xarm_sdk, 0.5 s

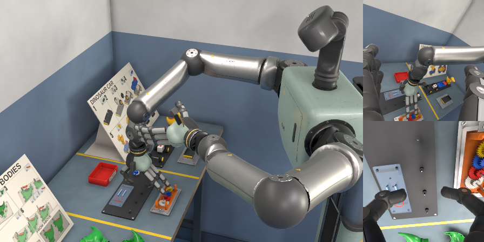R 590 -215 58, -2 0 -100, -92 38 2, 48, tips 0 -34 129, 23 103 129, 0 32 131, -23 103 129. L 516 -34 444, 57 -82 -7, -76 -56 33, 126, tips 0 76 145, 23 -74 147, 0 -74 147, -23 -74 147. Camera 527 1134 1118, -5 -86 -50, -100 5 2
right.set_servo_cartesian([590.4, -215.2, 58.3, 178.9, -0.2, -112.3])
right.set_gripper_position(325)
right.move_thumb(0.0, -33.6, 129.2)
right.move_index(23.0, 102.6, 129.1)
right.move_middle(0.0, 32.3, 131.0)
right.move_ring(-23.0, 102.6, 129.2)
left.set_servo_cartesian([515.5, -34.4, 443.9, 102.3, -70.2, 23.3])
left.set_gripper_position(850)
left.move_thumb(0.0, 75.7, 144.9)
left.move_index(23.0, -74.1, 146.5)
left.move_middle(0.0, -74.1, 146.5)
left.move_ring(-23.0, -74.1, 146.5)

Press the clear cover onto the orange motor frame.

right.set_servo_cartesian([658.9, -210.5, 41.0, 179.3, -0.1, -110.5])
right.move_thumb(0.0, -33.6, 128.8)
right.move_middle(0.0, 31.8, 130.9)
right.move_ring(-23.0, 102.1, 129.6)
left.set_servo_cartesian([515.1, -33.9, 444.6, 102.1, -70.3, 23.4])
